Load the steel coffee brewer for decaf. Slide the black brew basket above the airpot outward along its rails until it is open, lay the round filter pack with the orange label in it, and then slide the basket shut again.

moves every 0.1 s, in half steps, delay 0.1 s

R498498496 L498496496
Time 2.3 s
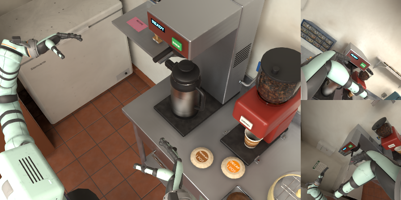C554 R488665333422498563561526575081t513490603i518589604m503590605e521733292 L419676440589507456456498410081t513510603i518411604m503411605e335738436

L500496497
L502494501504498498500
L505488509511496493500
L510480516516494490500
L515474523523490488500
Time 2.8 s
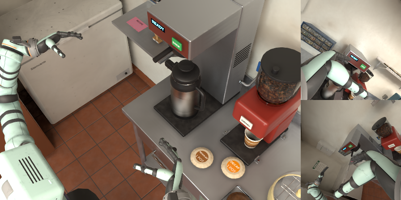C554 R488665333423498563561526575081t513490603i518589604m503590605e521733292 L420675442590507457457503410081t513510603i518411604m503411605e336739436

L519468531531486484500
L522460533539484480500e519500508
L525456536548480479500e524500512
L528452533556474478500e532498515
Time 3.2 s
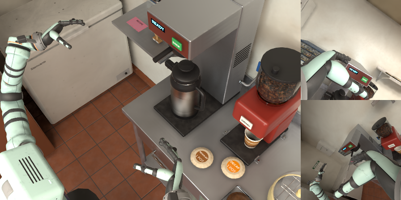C554 R488665333423498563561526575081t513490603i518589604m503590605e521733291 L425668449594505467467528410081t513510603i518411604m503410605e340738438

L530446527566470479500e534494515
L533444519576466479500e539492516
Re500500500 L539444506586464479500e543490514
R500498497 L543444488596460482500e547488512
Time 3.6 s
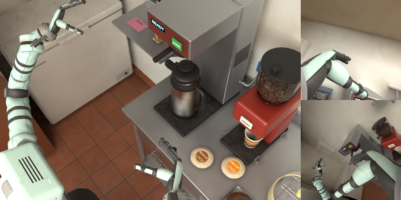C554 R488665333423498563561526575081t513490603i518589604m503590605e521733291 L432657457600502491492573432081t513510603i518411604m503410605e347736441

L549448468605456484500e552482511
L557454448614454486500e554478510
L565468426621454490500
L571484406628458490500
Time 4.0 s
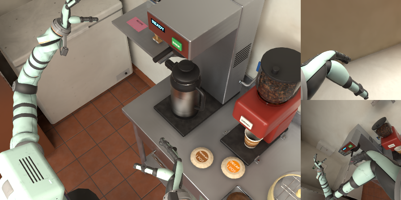C554 R488665333423498563561526575081t513490603i518589604m503590605e521733292 L443646453597486520513599506081t513510603i518411604m503410605e357731443

L579506392636460491500
L584530386640466492500
L583556390642472496500
L582580402644478500500
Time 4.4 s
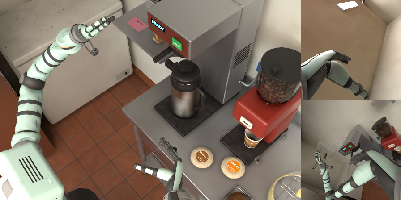C554 R488665333423498563561526575081t513490603i518589604m503590605e521733291 L461646431588456520501544590081t513510603i518411604m503410605e368722443

L575598422641484503500
L564612449638492511500
L550616476631496518500
L534610502623500522500
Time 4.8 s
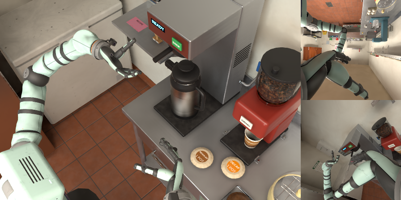C554 R488665333423498563561526575081t513490603i518589604m503590605e521733291 L476664414587453486489453587081t513510603i518411604m503410605e376711440

L517598527613502529500
L502582545603500534500
L489562558592498536500
L480544563580498538500
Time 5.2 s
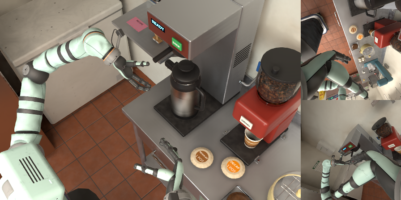C554 R488665333423498563561526575081t513490603i518589604m503590605e521733291 L483692417591503460507400507081t513510603i518411604m503410605e380701435

L473528563566496535500
L468514559556494532500
L467504551546492529500e508474478
L469496542537492524500e508482483
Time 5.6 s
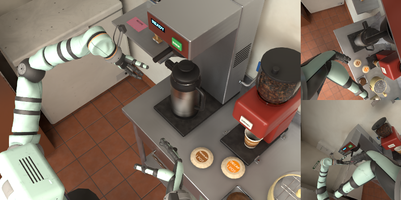C554 R488665333423498563561526575081t513490603i518589604m503590605e521733291 L478701432585545474532415457081t513510603i518411604m503410605e381691430

L474494533526492518500
L481492521517494514500
L488496508511496509500
L494496501
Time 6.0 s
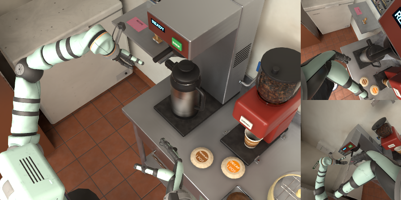C554 R488665333423498563561526575081t513490603i518589604m503590605e521733292 L472701440578561489546431443081t513510603i518411604m503410605e381688426

hold
hold
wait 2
L496496499
L494494498
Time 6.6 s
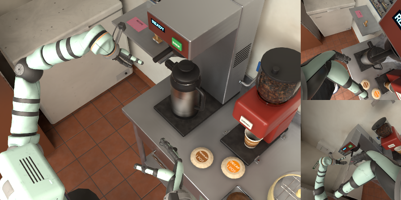C554 R488665333423498563561526575081t513490603i518589604m503590605e521733292 L472701441577563491547433442081t513510603i518411604m503410605e381687426

hold
hold
hold
L505504507t500495501i500505501m500506500
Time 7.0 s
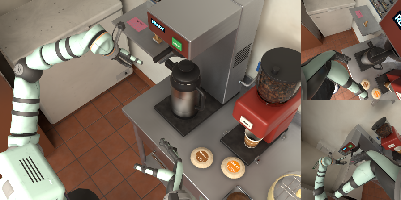C554 R488665333423498563561526575081t513490603i518589604m503590605e521733292 L471700440577563491547433442081t513510603i518411604m503410605e381687426

L513508516t500489501i500511501m500511500
L516510518t500489501i500512501m500512500
L518510519t500487500i500512500m500512500
L516510518t500489500i500511500m500512500
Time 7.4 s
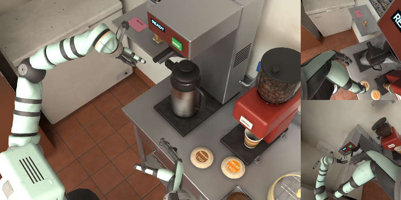C554 R488665333423498563561526575081t513490603i518589604m503590605e521733292 L475703444577563491547433442066t513500605i518422606m503421605e384688426

L515510520t500488500i500511500m500512500
L516510518t500497500i500501500m500501500
L516510518t500490499i500505499m500502499
L515510520t500497500i500504500m500504500
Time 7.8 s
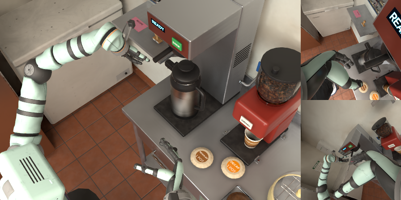C554 R488665333423498563561526575081t513490603i518589604m503590605e521733292 L479706449577563491547433442046t513490605i518432606m503431605e388690427

L516508518t500496500m500505500
L516508518t500501500i500501500m500502500
L516510518t500492499i500505499m500501500
L517510517t500499500i500501500m500501500
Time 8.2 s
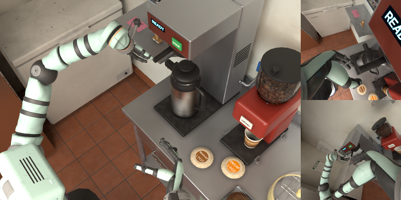C554 R488665333423498563561526575081t513490603i518589604m503590605e521733291 L483708453577563491547433443038t513486604i518436605m504435605e393692427

L520510513t500494499i500505499m500503499
L522510510t500503500i500498500m500501500
L522510508t500499500i500502500m500502500
L521508506t500497501i500503501m500504501
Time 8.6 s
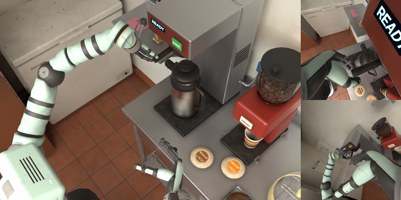C554 R488665333423498563561526575081t513490603i518589604m503590605e521733291 L488711457577563490547433443032t513482604i518439605m504437605e398694426

L519508505t500497500i500503500
L512504502t500496500i500504500m500505500
L503500500t500496500i500505500m500505500
Li500502500m500505500
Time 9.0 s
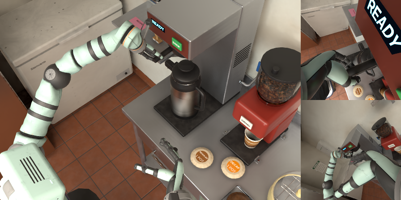C554 R488665333423498563561526575081t513490603i518589604m503590605e521733291 L492713458577563491547433442025t513479604i518442605m504441605e403695425

Lt500497500i500499500m500505500
Lt500496500m500505500
L498496496m500501500
Lt500496500
Lt500498500i500503500m500503499
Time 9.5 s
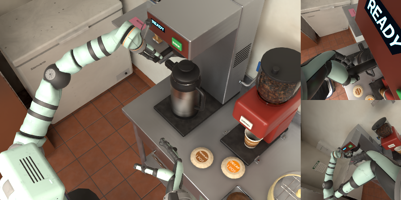C554 R488665333423498563561526575081t513490603i518589604m503590605e521733291 L492713458577563491547433442019t513475604i518442605m504446606e403696425

L495496496t500494498i500506499m500506498
L483498486t500492497i500508498m500507497
L467496474t500490497i500508498
L447494460t501489496i499508497m500506497
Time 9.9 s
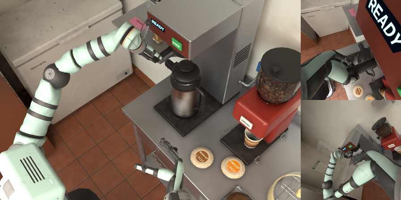C554 R488665333423498563561526575081t513490603i518589604m503590605e521733291 L492714457577563491547433442015t513473604i518443605m503447606e401695425

L432494448t501487495i499509497
L424494441t501485495i499511497m501507498
L422494440t501484494i500512497m501508497
L422496440
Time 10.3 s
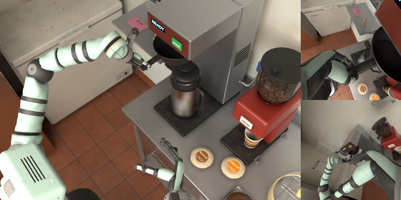C554 R488665333422498563561526575081t513490603i518589604m503590605e521732291 L481714448578562492547433442014t513472604i517444605m503447605e385693430

L424496441
L429494445
L436494449
L450494460
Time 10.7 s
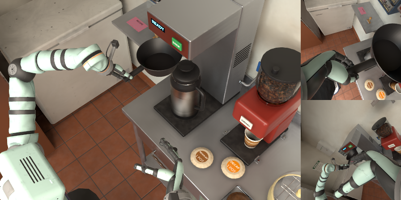C554 R488665333422498563561526575081t513490603i518589604m503590605e521733291 L463714434578562492547433442013t513472604i518444605m504447605e370693431

L463494470
L472494477
L478494482500500500500
L486496489
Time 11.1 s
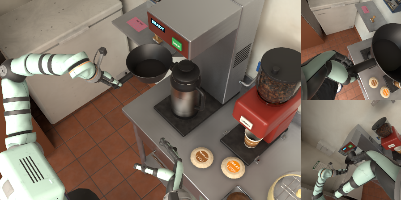C554 R488665333422498563561526575081t513490603i518589604m503590605e521733292 L455714427578562491547433442013t513471604i518444605m504447605e364693430

hold
hold
hold
Lt501488496i499509497m500505498
Lt500496499i500503499m500502499
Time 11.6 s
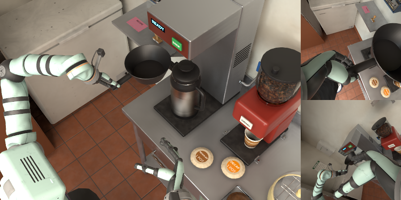C554 R488665333423498563561526575081t513490603i518589604m503590605e521733291 L454714426578562491547433442013t514472604i518444605m504448605e362693430

Lt500501500i500499500m500499500
Lt500501500i500499500m500499500
Lt500502500i500498500m500498500
hold
Li500499500
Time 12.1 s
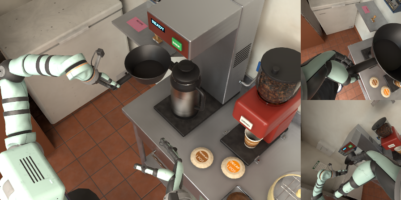C554 R488665333423498563561526575081t513490603i518589604m503590605e521733291 L453713425578562491547433442018t514473604i518441605m504445606e362693430

Lt500501500m500500499
L496494502t500502500i500498500m500498499
L488482508t499510500i500493500m500490499
L477470520t499514501i500489500m500485499
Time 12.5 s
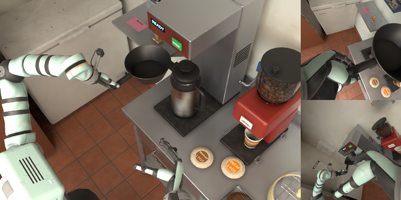C554 R488665333423498563561526575081t513490603i518589604m503590605e521733291 L453713426578562491547433442021t514475604i518440605m504443605e362693430

L467464535500504500500t499513501i500492500m500485499
L460468550500508500500t500508500i500497500m500494500
L461490564500516500500m500501501
L468514569500522500500
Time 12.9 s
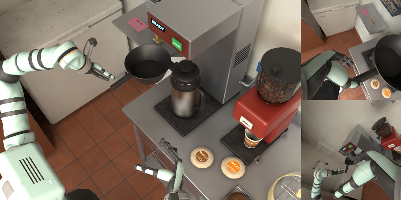C554 R488665333423498563561526575081t513490603i518589604m503590605e521733292 L447707433577562489545433441046t512488605i518431605m504428605e357694430

L476520558500518500500t500501500m500502500
L484516539501512498500
L492506517501506498500
hold
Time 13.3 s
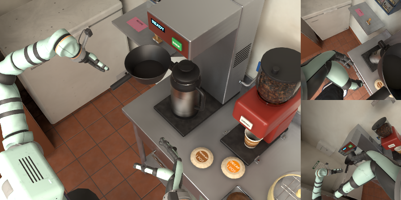C554 R488665334423498563561526575081t513490603i518589604m503590605e521733292 L441710445575562478537433436046t513490604i518431605m504431605e351699431

hold
hold
hold
hold
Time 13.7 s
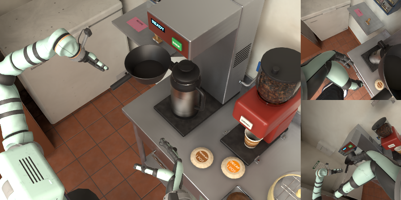C554 R488665333423498563561526575081t513490603i518589604m503590605e521733292 L441711446575562477536433435046t513490604i518431605m504431605e350700431

hold
L500498497
hold
hold
